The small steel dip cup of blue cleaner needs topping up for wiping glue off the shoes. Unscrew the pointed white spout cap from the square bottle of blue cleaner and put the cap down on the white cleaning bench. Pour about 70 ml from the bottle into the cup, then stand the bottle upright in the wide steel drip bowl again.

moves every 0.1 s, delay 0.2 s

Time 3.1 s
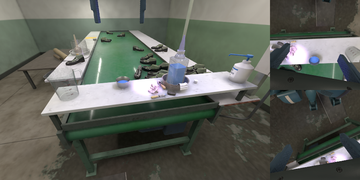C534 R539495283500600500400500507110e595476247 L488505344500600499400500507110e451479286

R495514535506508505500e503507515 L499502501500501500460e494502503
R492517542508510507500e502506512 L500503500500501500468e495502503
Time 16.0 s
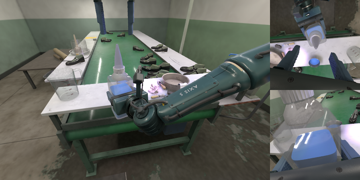C534 R483564348456521587589500545082e571512302 L485512344500600499401500512068e441480288

L498521501e485506507
L499528501
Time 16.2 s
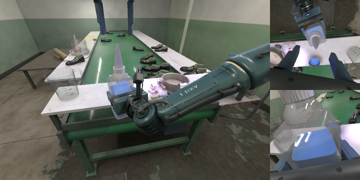C534 R483564349456521587589500545082e571512302 L485512344500600500401500512064e441480288

L499534501
L499536500
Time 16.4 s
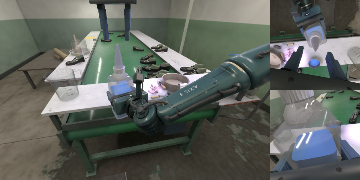C534 R483564349456521587589500545082e571512302 L485517345500600499401500512052e438481290

L499534500
L500529499
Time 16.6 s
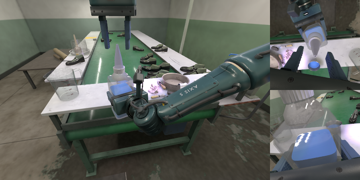C534 R483564349456521587589500545082e571512302 L485524345500600499401500512052e435483291

L500522499e492507506
L500515500e493507506
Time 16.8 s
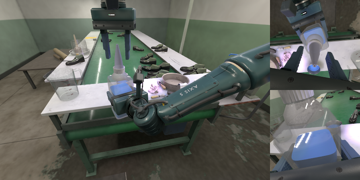C534 R483564349456521587589500545082e571512302 L484531345500600499401500512052e432484292

L500507500e496505504
hold
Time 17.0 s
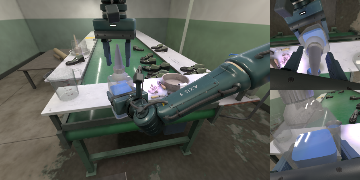C534 R483564349456521587589500545082e571512302 L484535345500600499401500511052e431485293

hold
hold
